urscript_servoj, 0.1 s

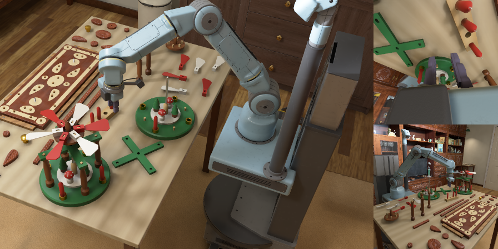R joints -17 34 26 85 -37 76 -32, 519 307 118, -1 0 -100, 84 -54 -1, 27. Torso joints 372. Base. Camera -42 1327 1163, 20 -69 -69, -93 -35 8
servoj([-0.2992, 0.5989, 0.4572, 1.4912, -0.6472, 1.3246, -0.5581])
rq_move(158)
set_torso([0.372])
set_base([0.000, 0.000, 0.0000])

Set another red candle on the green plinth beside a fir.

servoj([-0.3230, 0.7204, 0.4352, 1.2714, -0.7091, 1.4346, -0.6837])
